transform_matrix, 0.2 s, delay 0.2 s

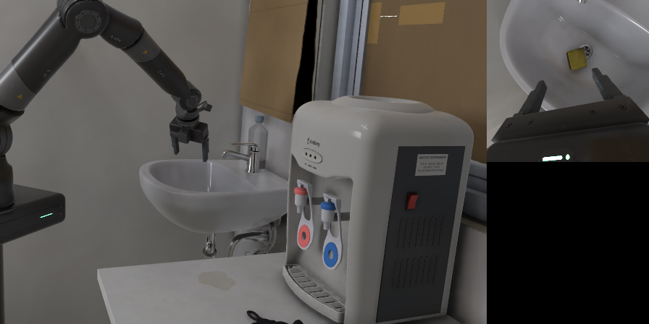R 383 505 926, -14 48 -87, 99 8 -12, 90. Camera 1165 -965 1245, -37 91 -20, 92 39 7
matrix: -0.017 0.989 -0.144 0.383 0.875 0.084 0.476 0.505 0.484 -0.118 -0.867 0.926; gripper: 0.090

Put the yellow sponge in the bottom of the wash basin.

done
